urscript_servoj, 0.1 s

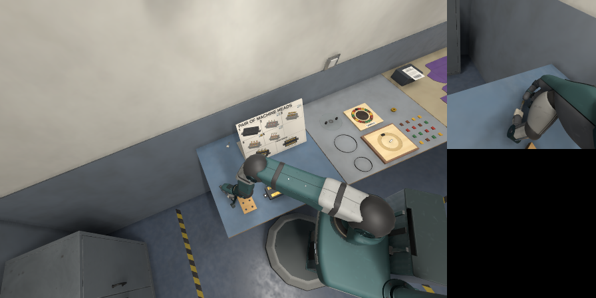R joints 13 88 89 -35 19, 576 -96 -3, 9 17 -98, 88 -47 0, 24, tips 16 20 106, 16 74 107, 7 44 71. Torso joints 969. Base. Camera 337 203 1205, 25 -43 -87, -95 -29 -13
servoj([0.2318, 1.5279, 1.5519, -0.6111, 0.3242])
rq_move(191)
set_thumb([0.016, 0.020, 0.106])
set_index([0.016, 0.074, 0.107])
set_middle([0.007, 0.044, 0.071])
set_torso([0.969])
set_base([0.000, 0.000, 0.0000])

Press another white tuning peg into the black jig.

rq_move(231)
set_thumb([0.016, 0.023, 0.105])
set_index([0.016, 0.070, 0.107])
set_middle([0.007, 0.044, 0.069])
set_base([0.000, 0.000, -0.0001])
